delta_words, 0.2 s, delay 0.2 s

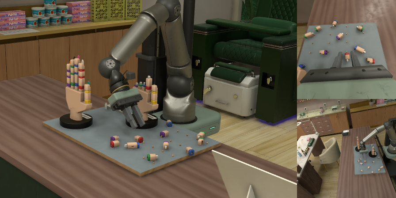R -18 592 1579, 48 75 -46, -69 0 -72, 27. Base. Camera 670, 1 30 95, 100 -3 0

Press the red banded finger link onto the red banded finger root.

R left 1 down 23 ccw 1 B500500500
